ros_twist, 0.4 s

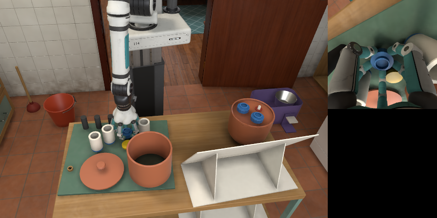R 428 -165 32, 0 0 -100, 100 0 0, 46, tips 0 -31 146, 29 -10 146, 18 25 146, -18 26 146, -30 -10 146. Base. Camera 1265 -246 922, -71 21 -67, 28 96 1

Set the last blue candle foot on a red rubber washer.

twist: {linear: {x: 0.001, y: -0.001, z: 0.096}, angular: {x: 0.00, y: 0.00, z: 0.00}}
gripper: {position: 0.032}
thumb: {thumb_x: 0.000, thumb_y: 0.000, thumb_z: 0.000}
index: {index_x: 0.000, index_y: 0.000, index_z: 0.000}
middle: {middle_x: 0.000, middle_y: 0.000, middle_z: 0.000}
ring: {ring_x: 0.000, ring_y: 0.000, ring_z: 0.000}
little: {little_x: 0.000, little_y: 0.000, little_z: 0.000}
cmd_vel: {linear: {x: 0.000, y: 0.000}, angular: {z: 0.000}}
